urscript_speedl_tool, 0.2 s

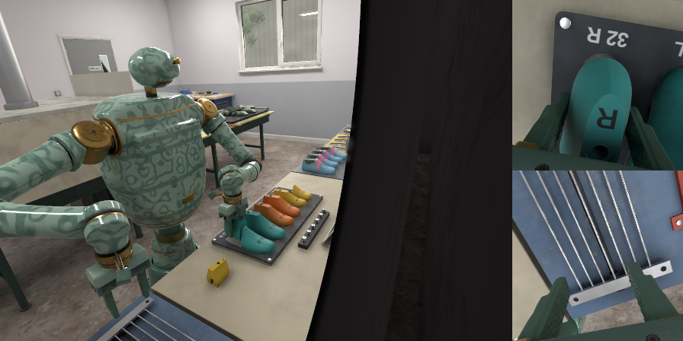R -316 483 455, 0 100 0, -65 0 -76, 60. L -110 565 842, 0 100 0, 59 0 81, 55. Base. Camera 625, -2 37 93, 100 6 0

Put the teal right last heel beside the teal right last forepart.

speedl(in_tool([0.000, 0.000, 0.000, 0.00, 0.00, 0.00]), a=5) # right
rq_move(117) # right
speedl(in_tool([0.001, 0.001, 0.024, 0.01, -0.01, 0.00]), a=5) # left
rq_move(150) # left
set_base([0.000, 0.000, 0.00])
